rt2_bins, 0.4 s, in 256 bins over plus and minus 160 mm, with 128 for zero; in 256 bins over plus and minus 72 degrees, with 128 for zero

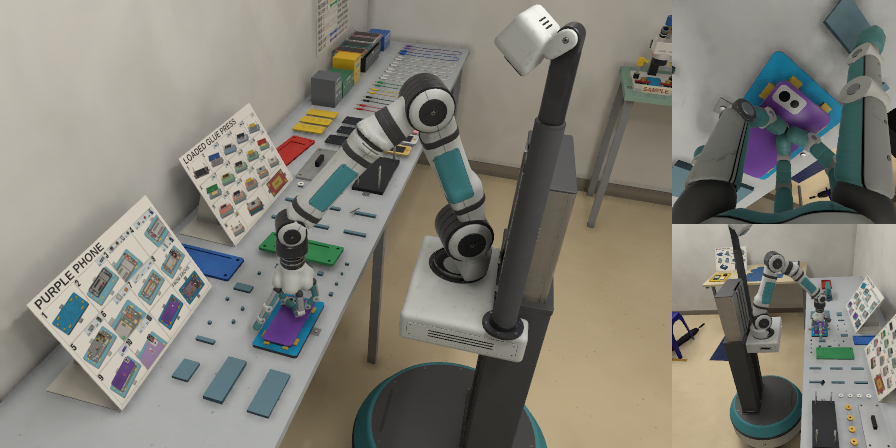R 435 174 23, -1 0 -100, -95 30 0, 5, tips 0 -10 132, 104 -34 137, 7 9 133, -7 9 133, -106 -34 135. Base. Camera 33 1184 1033, 23 -79 -57, -96 -29 1

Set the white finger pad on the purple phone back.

0 128 128 128 128 128 128 248 128 127 129 125 129 131 130 129 129 126 129 129 127 128 128 128 128 128
